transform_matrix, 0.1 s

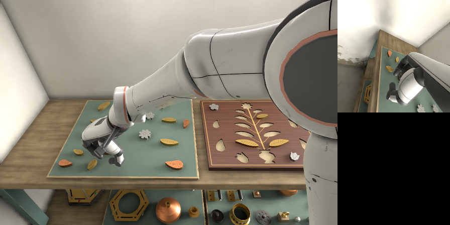R 335 528 40, -1 -2 -100, 25 97 -3, 14, tips 24 42 155, 25 92 157, 9 62 105, -14 57 94, -30 55 85. Base. Camera -35 213 605, 74 19 -65, 22 -97 -4
matrix: -0.968 0.250 -0.008 0.335 0.250 0.968 -0.024 0.528 0.002 -0.026 -1.000 0.040; gripper: 0.014; thumb: 0.024 0.042 0.155; index: 0.025 0.092 0.157; middle: 0.009 0.062 0.105; ring: -0.014 0.057 0.094; little: -0.030 0.055 0.085
base: 0.000 0.000 0.000

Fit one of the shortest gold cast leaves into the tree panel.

matrix: -0.970 0.243 -0.007 0.326 0.243 0.970 -0.006 0.567 0.006 -0.008 -1.000 0.035; ring: -0.014 0.057 0.093
